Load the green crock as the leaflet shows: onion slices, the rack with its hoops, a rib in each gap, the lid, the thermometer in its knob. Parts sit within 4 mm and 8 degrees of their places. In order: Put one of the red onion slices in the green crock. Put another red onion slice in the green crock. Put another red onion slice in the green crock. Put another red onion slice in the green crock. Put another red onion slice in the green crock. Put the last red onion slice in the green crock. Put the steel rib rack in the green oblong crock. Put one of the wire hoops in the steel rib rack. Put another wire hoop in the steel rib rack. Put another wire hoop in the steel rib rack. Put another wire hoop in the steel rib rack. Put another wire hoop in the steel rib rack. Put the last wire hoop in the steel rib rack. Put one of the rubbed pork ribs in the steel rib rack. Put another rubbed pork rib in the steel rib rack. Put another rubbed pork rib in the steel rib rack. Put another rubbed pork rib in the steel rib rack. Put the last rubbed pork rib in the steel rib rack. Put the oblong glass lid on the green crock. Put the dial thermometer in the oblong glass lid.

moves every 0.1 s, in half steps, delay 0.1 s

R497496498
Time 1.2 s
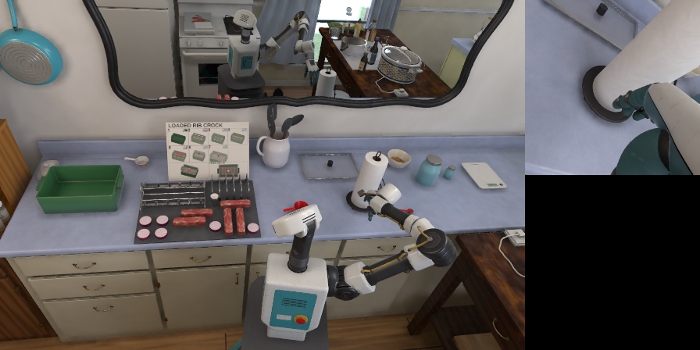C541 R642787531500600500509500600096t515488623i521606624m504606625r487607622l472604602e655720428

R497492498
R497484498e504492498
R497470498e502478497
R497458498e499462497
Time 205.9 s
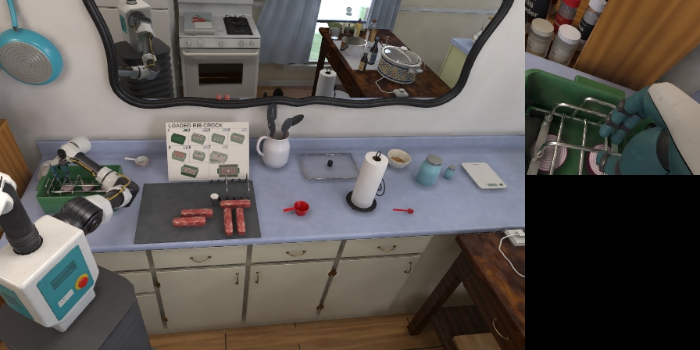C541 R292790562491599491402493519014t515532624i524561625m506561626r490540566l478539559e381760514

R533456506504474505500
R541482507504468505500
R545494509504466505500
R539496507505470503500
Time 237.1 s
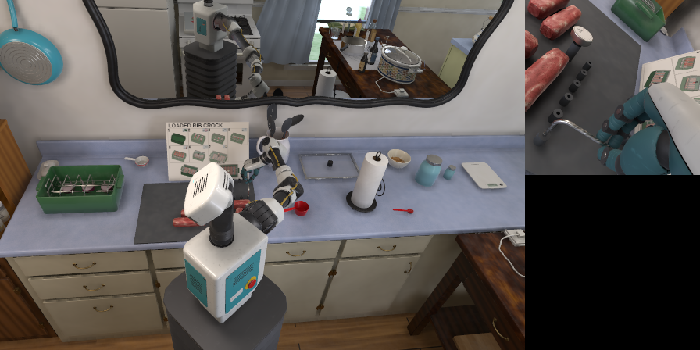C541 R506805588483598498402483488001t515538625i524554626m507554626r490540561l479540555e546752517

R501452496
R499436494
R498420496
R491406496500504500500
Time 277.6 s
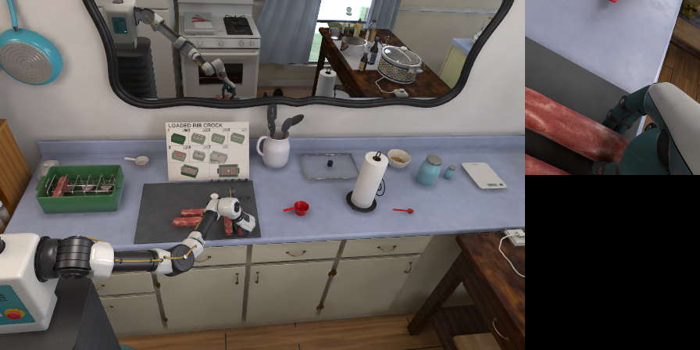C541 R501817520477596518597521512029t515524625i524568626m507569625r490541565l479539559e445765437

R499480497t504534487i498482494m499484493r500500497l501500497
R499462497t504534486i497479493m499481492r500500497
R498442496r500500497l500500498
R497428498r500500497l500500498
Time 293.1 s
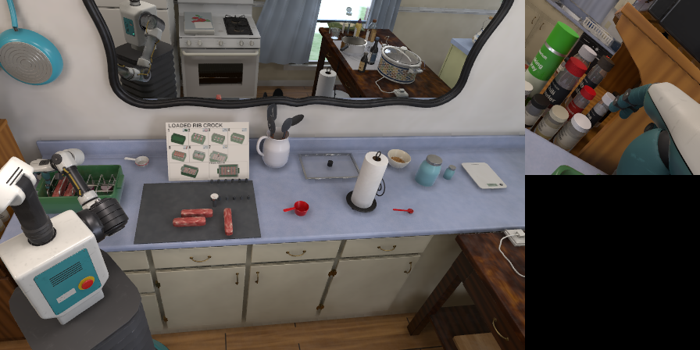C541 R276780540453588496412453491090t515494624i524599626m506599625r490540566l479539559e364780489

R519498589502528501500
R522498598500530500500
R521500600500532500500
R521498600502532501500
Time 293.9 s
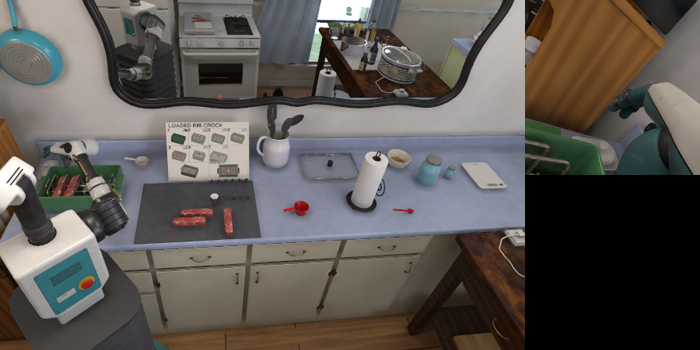C541 R284781578455588513415453525090t515494624i524599626m506599625r490540566l479539559e367770502

R510514546503516499500
R504512519
hold
hold
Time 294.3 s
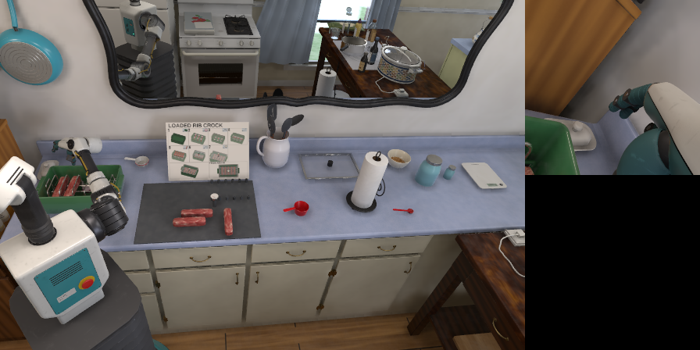C541 R286784589457588518419453535090t515494624i524599626m506599625r490540566l479539559e365765505

hold
hold
R501520496500502500500
R499546497
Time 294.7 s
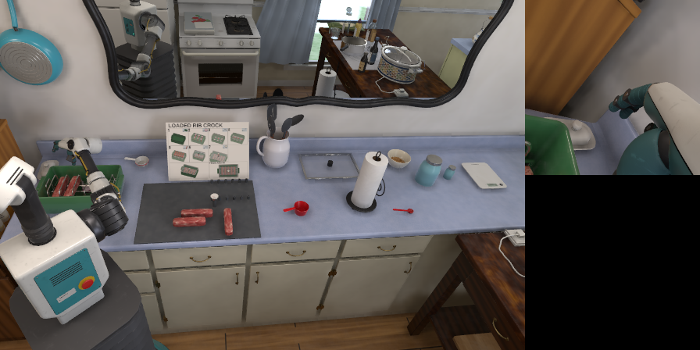C541 R286784589457588519419453535090t515494624i524599626m506599625r490540566l479539559e365766504

R501568496
R499568497
R501558496
R501540496
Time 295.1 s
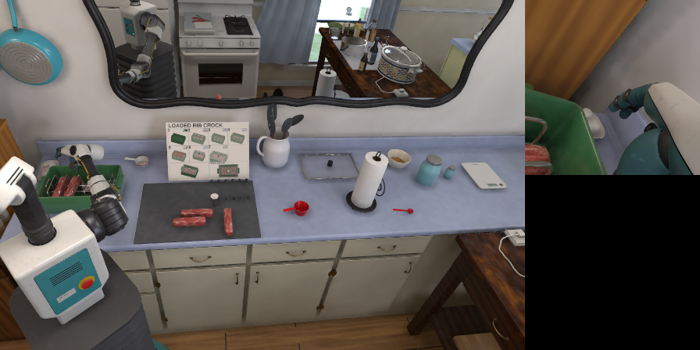C541 R286797590457588519419453535090t515494624i524599626m506599625r490540566l479539559e365767503

R500518493
R501508491
R501500488
R502498487
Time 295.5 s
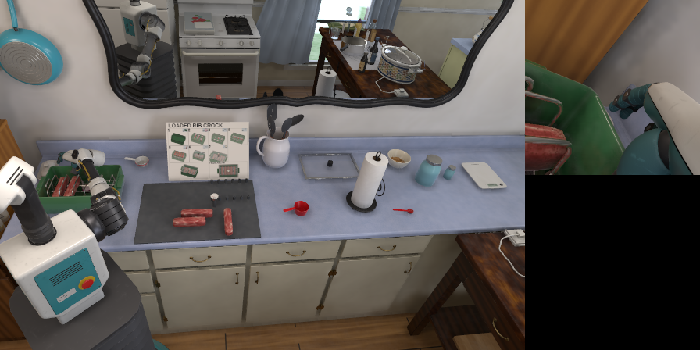C541 R286802589457588519419453535090t515494624i524599626m506599625r490540566l479539559e365768503

R501496488
R500494493
R500488500
R501476503
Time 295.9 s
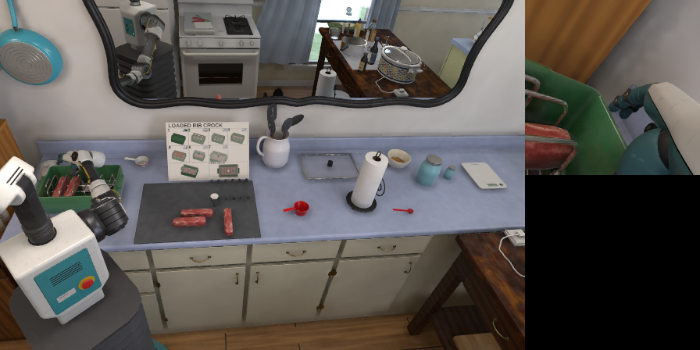C541 R286802588457588519419453535089t514495624i524599626m506599625r490540566l479539559e366769502

R501454503
R500434500
R499420497
R501420496
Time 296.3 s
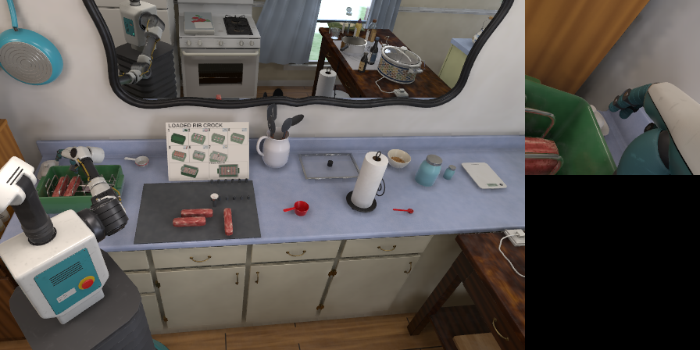C541 R286795589457588519419453535089t515495624i524599626m506599625r490540566l479539559e366768503

R501428496
R499444497
R499468497
hold
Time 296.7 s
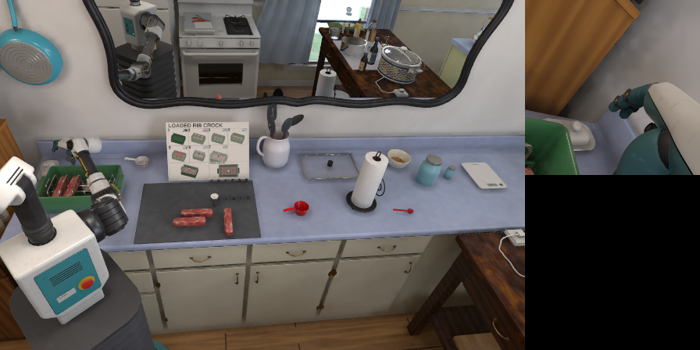C541 R286781589457588519419453535089t515495624i524599626m506599625r490540566l479539559e365765504

hold
R521496488498496496500t500506500i500496500m500494500
R545496477495488494500t500512500i500490500m500488500
R570494468492480490500t500511500i500490500m500488500
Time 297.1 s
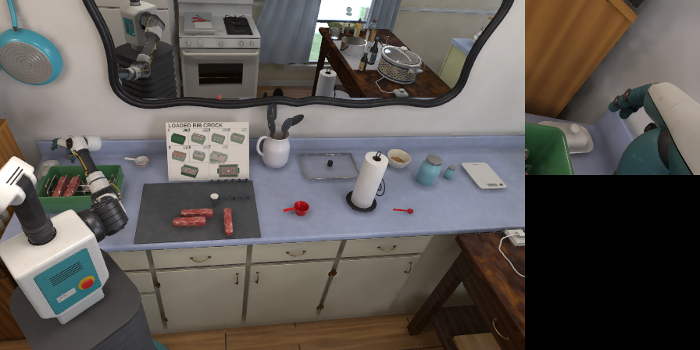C541 R289780587458589517418455534082t515498625i524596626m506596625r490540566l479539559e369767505

R585494461490476486500t500510500i500491500m500488500
R593494457489472485500t500511500i500491500m500488500
R597496455487470484500t500510500i500490500m500490500
R594496456487472484500t500508500i500491500m500495500
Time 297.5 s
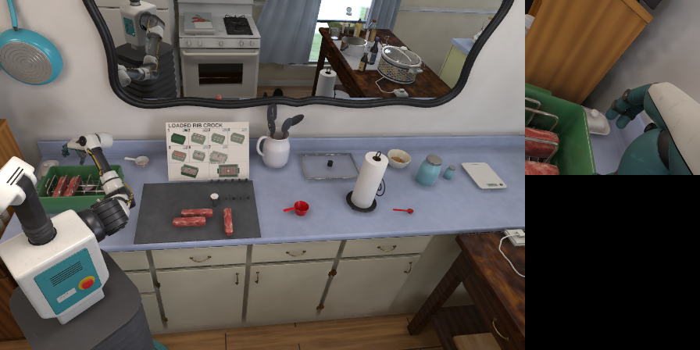C541 R303780581463593507411463525057t515511625i524585626m506581625r490540566l479539559e379769507

R590494458489472485500t500502500m500497500
R574494464489476488500t500498500i500498500m500499500
R555496473491482492500t500504499i499496499m500497499r500500499
R531496483495490494500t500502500i500499500m501500500r500501500
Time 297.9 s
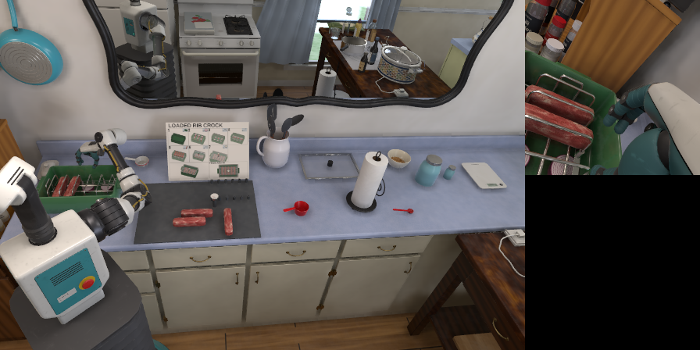C541 R321780573473596495404473510044t515516625i524576626m506575625r490540566l479539559e394767510

Rr500501500
Ri500501500m500501500r500500501
hold
hold
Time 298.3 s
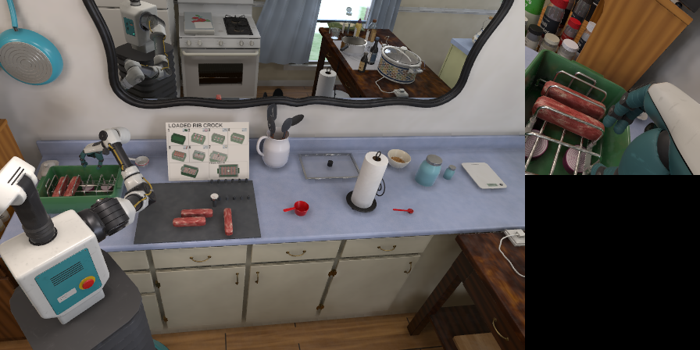C541 R325780571475597491403476507041t515518625i524575626m507575625r490541566l479539559e397766511

B499499500
B497497499
B493494498
B489491496
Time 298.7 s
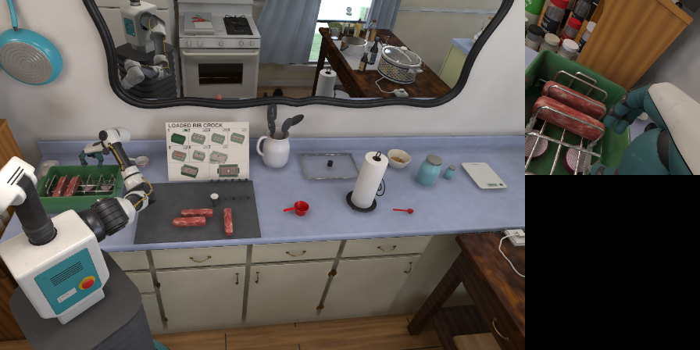C541 R325780572476597491403476507042t515518625i524575626m506575625r490540566l479539559e398766511

B485487495
B482484494
B479481494
B476478492
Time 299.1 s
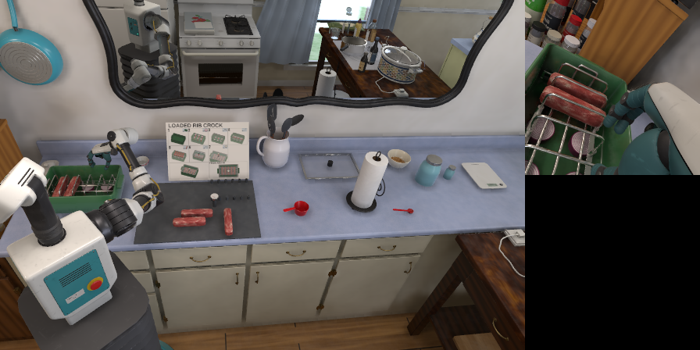C541 R335780572475597491403476508042t515518625i524575626m506575625r490540566l479539559e407766510

B473476491
B470474491
B468472490
B466470489
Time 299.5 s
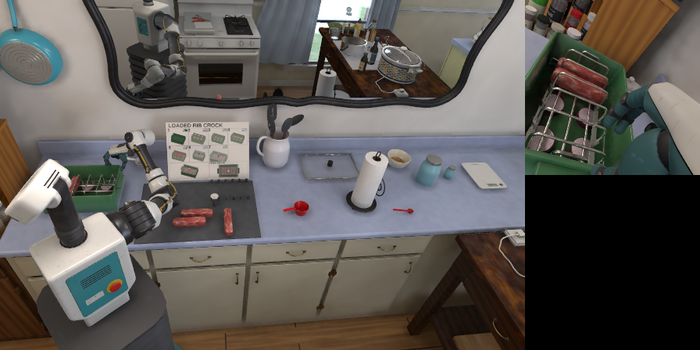C541 R357780572475597492404476511042t515518625i523575626m506575625r490540566l479539559e430766508

B466470489
B464469489
B463468488
B462467488
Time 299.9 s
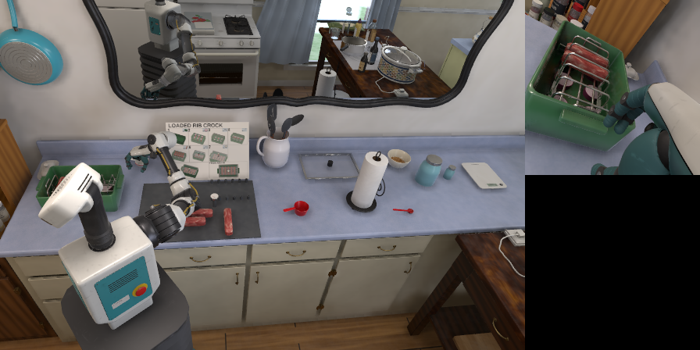C541 R382780571475597493404476514042t515518625i524575626m506575625r490540566l479539559e453766505

B464468488
B464469489
B465470489
B467471489
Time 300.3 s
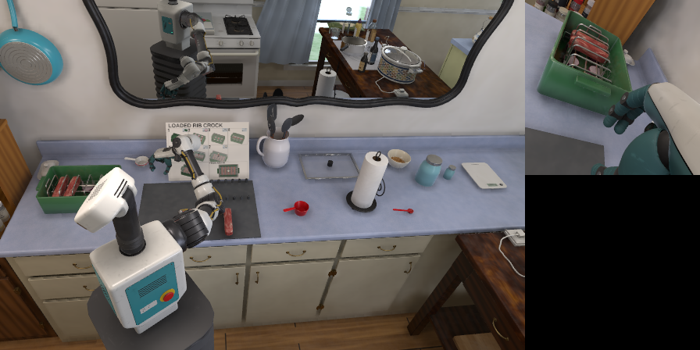C541 R405780570475597494404476517042t515518625i523575626m506575625r490540566l479539559e470766502

B468472490
B470474491
B473477491
B475478492
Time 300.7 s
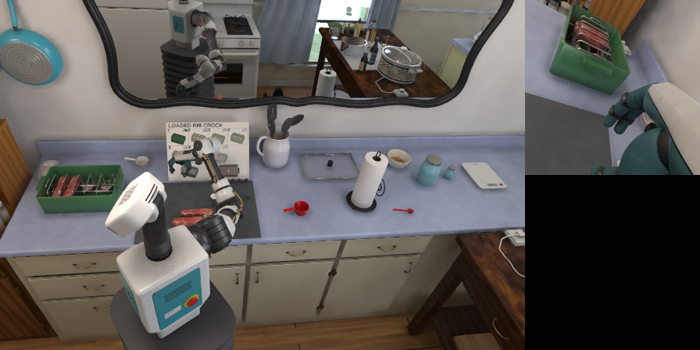C541 R428780567474596495405476520042t515518625i523575626m506575625r490540566l479539559e490766498

B479481493
B482484494
B486487495
B489490497
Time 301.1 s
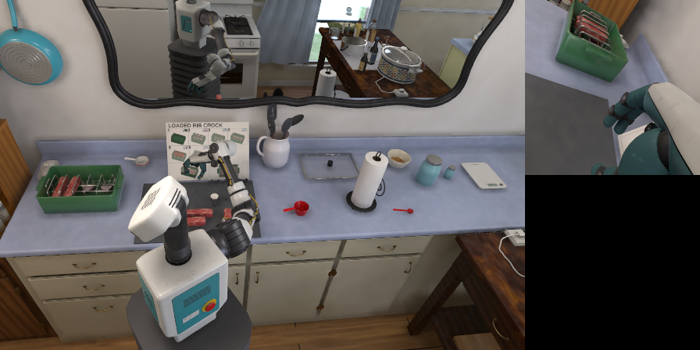C541 R445780565474596495406476522042t515518625i523575626m506575625r490540566l479539559e507766494

B493494498
hold
hold
hold
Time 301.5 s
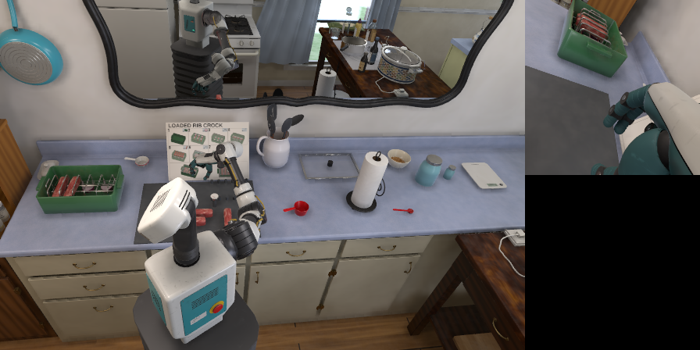C541 R449780564474596495406476523042t515518625i523575626m506575625r490540566l479539559e510766493

hold
hold
hold
hold
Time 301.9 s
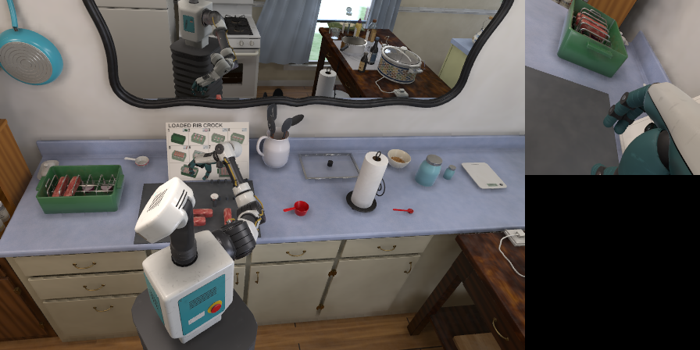C541 R448780565474597495406476522042t515518625i523575626m506575625r490540566l479539559e510766493

hold
hold
R519500484498494496500
R544504467497486491500
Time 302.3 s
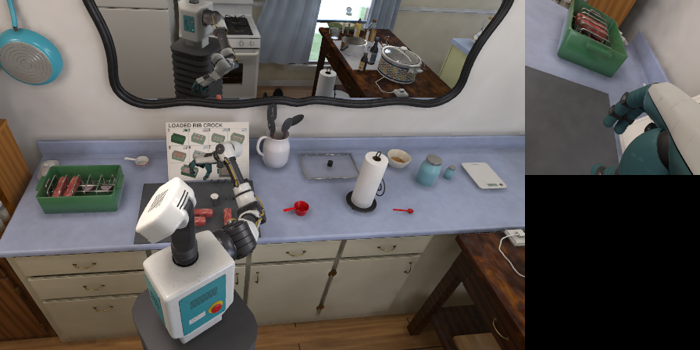C541 R449780565474597495406476523042t515518625i523575626m506575625r490540566l479539559e510766493

R572510452493476485500
R586512443493472483500
R593516440491470482500
R592522437491470482500
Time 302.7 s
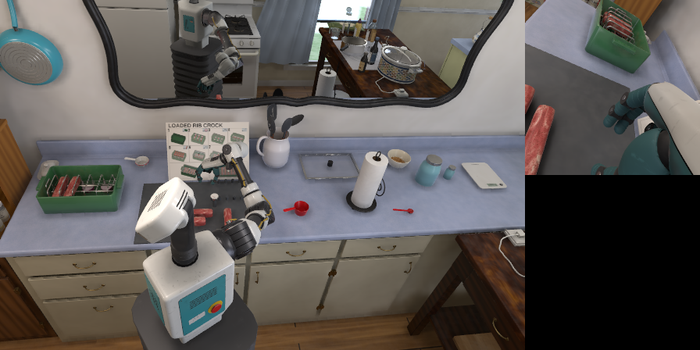C541 R461782557483598489402485510042t515518625i523575626m506575625r490540566l479539559e520764492

R584538441491472482500
R575556447490474483500
R553578462492480487500
R534592475496488492500
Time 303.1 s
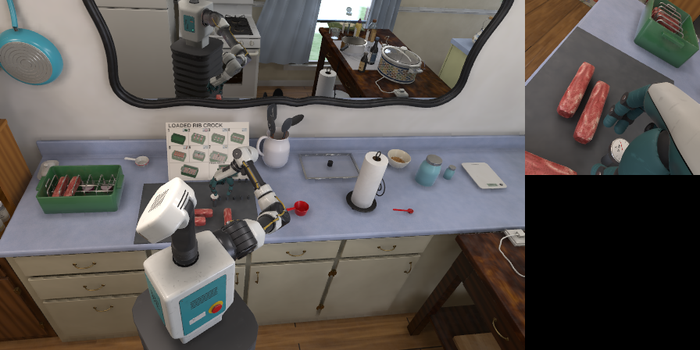C541 R478790546498598482400497492042t515518625i523575626m506575625r490540566l479539559e533761488

R516586484498494496500
R505566493
R499534497
hold
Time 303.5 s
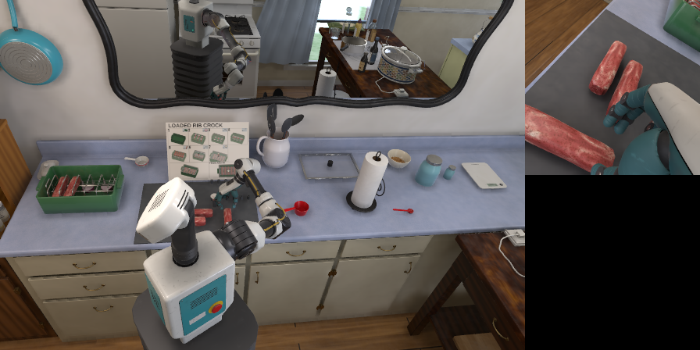C541 R483807542503598479401500486042t515518625i523575626m506575625r490540566l479539559e532766484

R499498497
hold
hold
R499498497
R498504499
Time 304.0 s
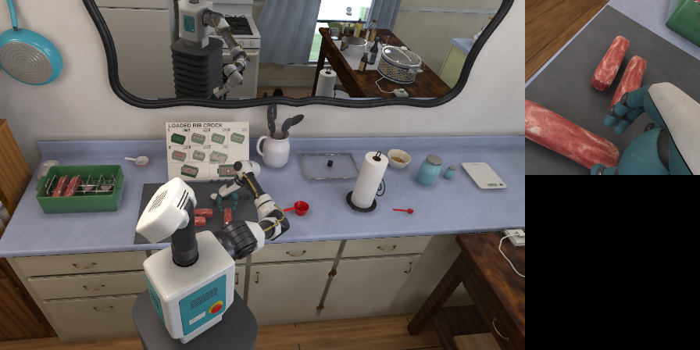C541 R483809542503598480401500486042t515518625i523575626m506575625r490540566l479539559e532767484

R498508499
R498510499
R499508497500498500500
R499508497
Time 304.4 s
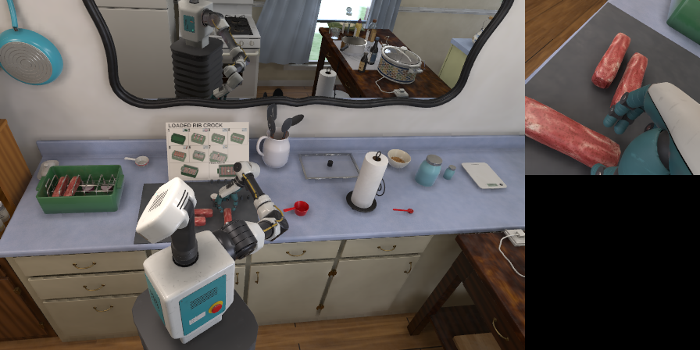C541 R483811543503598479401500486042t515518625i523575626m506575625r490540566l479539559e531768484

R499508497
R498510499
R499510497
R499510497
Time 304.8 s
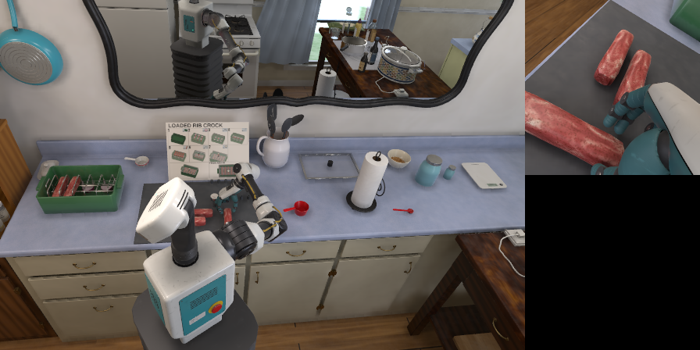C541 R483814543503598479401500485042t515518625i523575626m506575625r490540566l479539559e529769484

R499508497
R498510496
R497508498
R499506497
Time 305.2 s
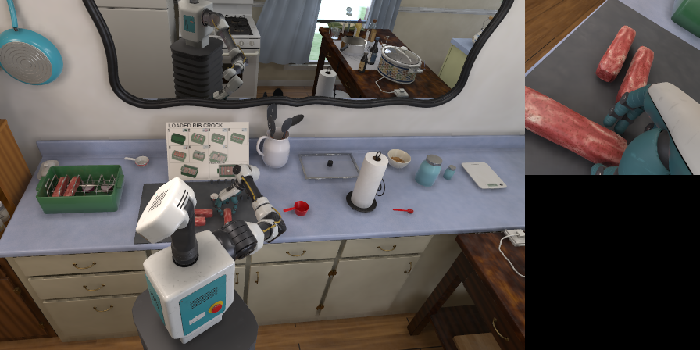C541 R483816543503598479401500485042t515518625i523575626m506575625r490540566l479539559e529770483

hold
hold
hold
Rt500510500i500491500m500492501
Rt500513500i500488500m500489501
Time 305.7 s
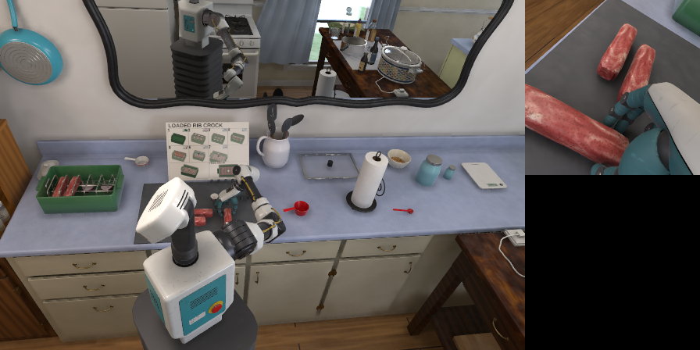C541 R483817543503598479401500485042t515518625i523575626m506575625r490540566l479539559e528770483

Rt500513500i500487500m500488500
Rt501510497i499495498m500497498r500500499
R499498497t502525492i498490496m499492495r500500497l500501498
Rt504538485i498484494m499486493l501500497
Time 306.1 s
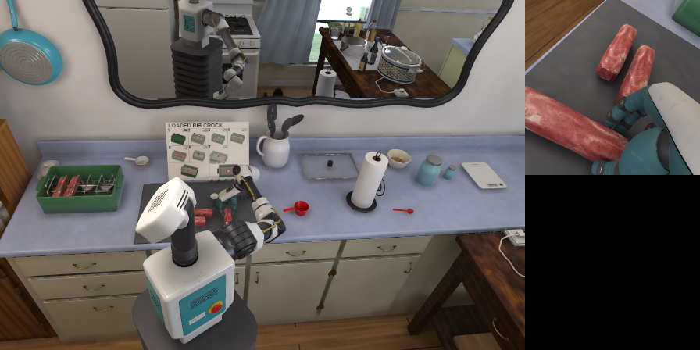C541 R483817543503598479401500486031t515522626i524568627m506568627r490540566l479539559e528770483

R498492499t505537485i498481494m499484493r500500497l501500497
R497476498t505537485i498479494m500482493r500500497l501500497
R498456496i497479493r500500497
R499434497r500500497l500500498
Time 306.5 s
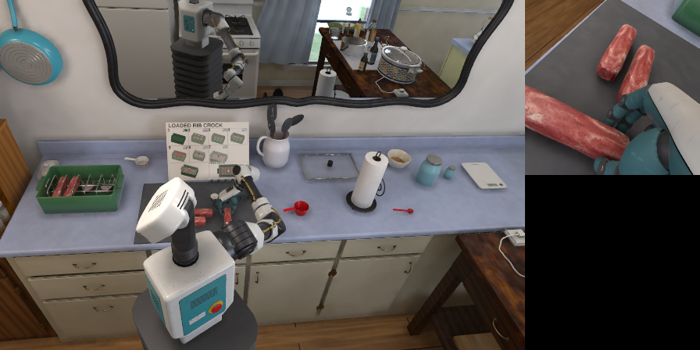C541 R483816543503598479401500485028t514526624i524569626m506569625r490540562l479539556e529770483

R499418497r500500497l500500498
R498394499
R493382503503502499500r500501498l500501498
R480378515507508500500
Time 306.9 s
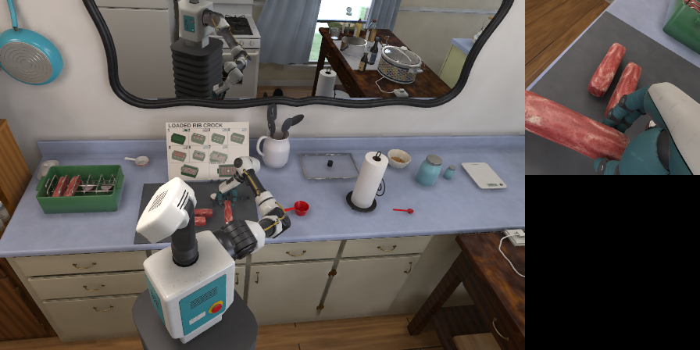C541 R483801543503598480401500485028t514526625i524569626m507569625r491540559l479539553e533764486

R463390533512514501500
R445412552518518503500r499501499l500501499
R432432563522522500500
R439456557520520499500
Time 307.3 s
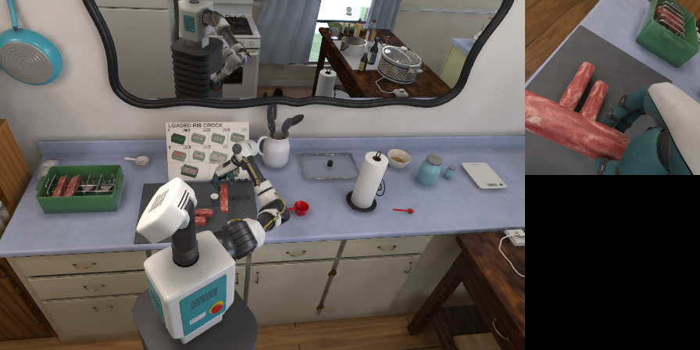C541 R477780549501599488400500493028t514526625i524569626m507569625r490541557l479540552e529759491

R454472541516516501500t506537485r500501499l500501500
R476486520
R493492503504504501500
hold
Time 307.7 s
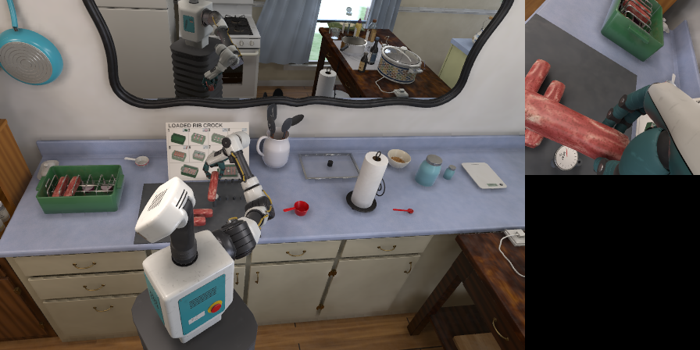C541 R467774559500600498400500504028t515526625i524569626m507569625r490542556l478542551e518760495

hold
R499496497
B502501502
B507505505
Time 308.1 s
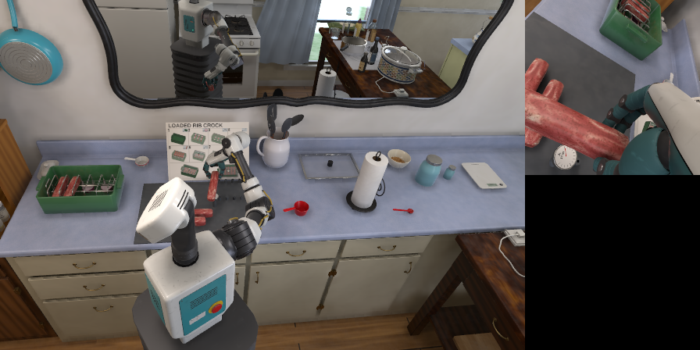C541 R468774559500600499400500505028t515526625i524569626m507569625r490542556l478542551e517761495

R497496498 B514510510
B521515514
B527519519
B533524523
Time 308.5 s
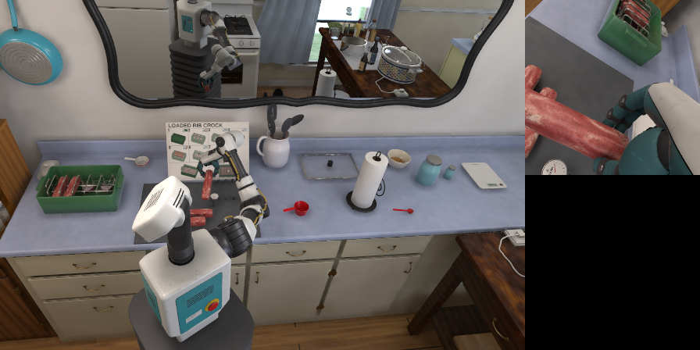C541 R458774561500600499400500502028t515526625i524569626m507569625r490542556l478542551e509761498

B538527527
B541530529
B544532531
B546533533
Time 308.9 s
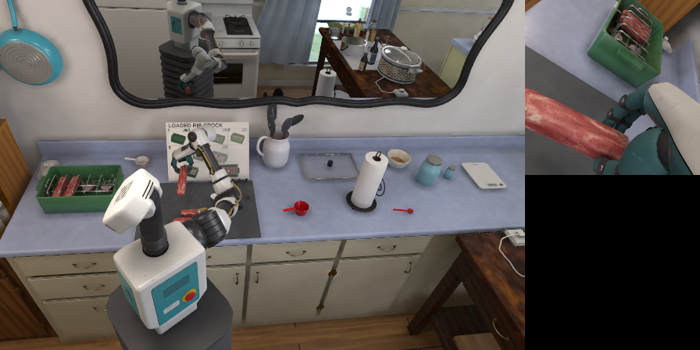C541 R427774566500600499400500495028t515526625i524569626m507569625r490542556l478542551e483761507

B547534534
B547535535
B547535534
B546533533
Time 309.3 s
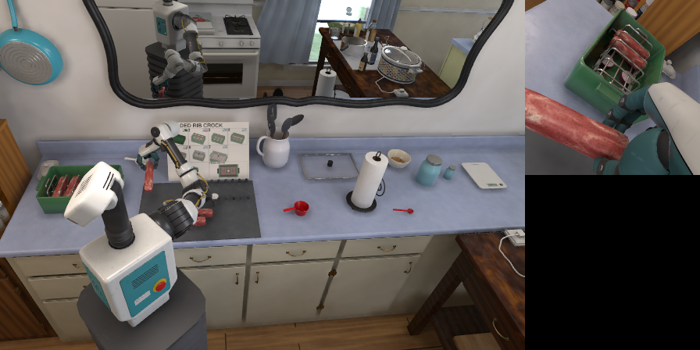C541 R387774568500600499401500485028t515526625i524569626m507569625r490542556l478542551e449761515

B542530530
B539528528
B534524524
B528520520
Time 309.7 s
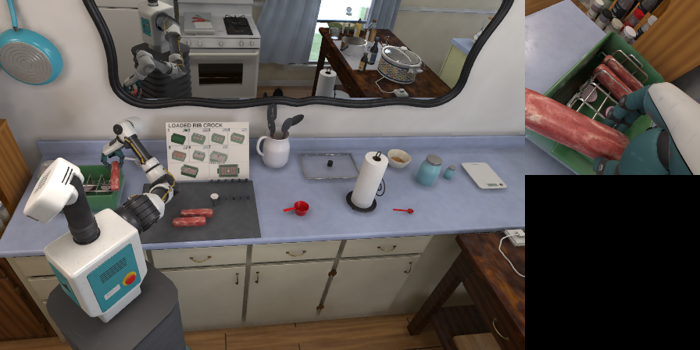C541 R350774567500600499403500476028t515526625i524569626m507569625r490542556l478542551e417760520

B523516516
B516511511
B509507507
hold
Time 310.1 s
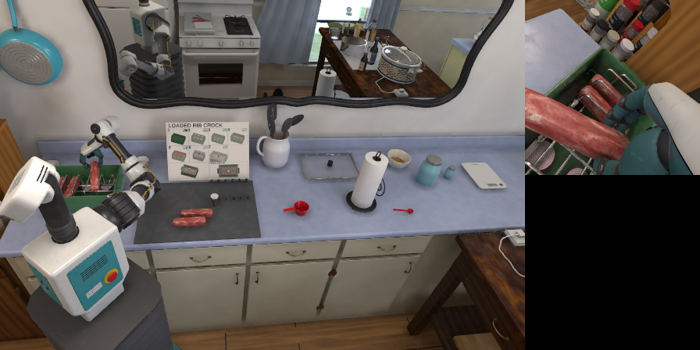C541 R330774565500600499404500471028t515526625i524569626m507569625r490542556l478542551e400760521

hold
hold
hold
hold
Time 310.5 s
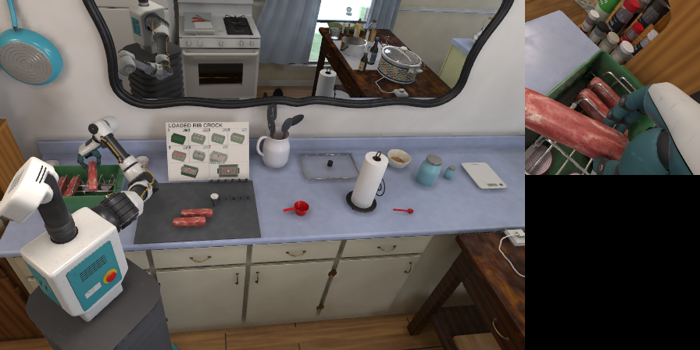C541 R330774564500600499404500471028t515526625i524569626m507569625r490542556l478542551e398760521

hold
hold
hold
hold
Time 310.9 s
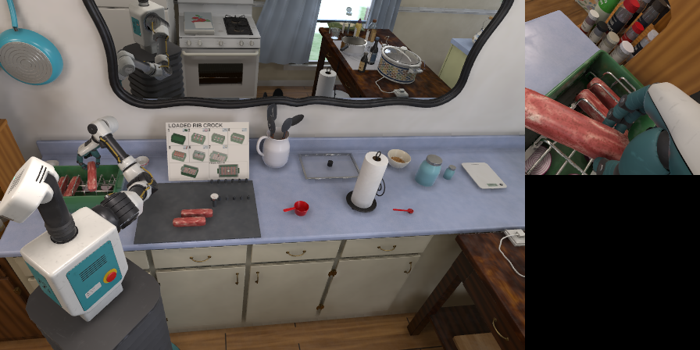C541 R329774564500600499404500471028t515526625i524569626m507569625r490542556l478542551e398761521

R481494506506506502500
R455496520512512504500
R428496530519520504500
R416496537522524503500
